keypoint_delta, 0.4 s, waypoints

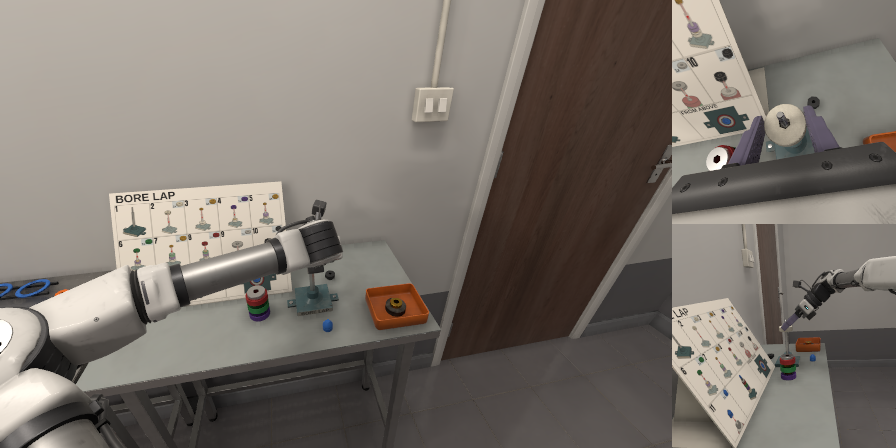R -61 403 552, -15 65 75, 98 -1 20, 49. Base. Camera 552, 0 50 87, 100 0 0

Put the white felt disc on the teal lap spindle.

R500538500510499502490500498 B500500500
